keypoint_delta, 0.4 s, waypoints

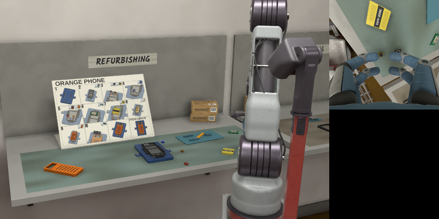R 363 598 1579, 4 96 29, -6 -29 96, 19, tips 18 -18 130, 18 17 131, -18 17 130, -18 -18 131. Base. Camera 661, 0 29 96, 100 -1 0

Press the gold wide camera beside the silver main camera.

R527520497505499506507501497t500499501i500500500m500499500r500501500 B500500500
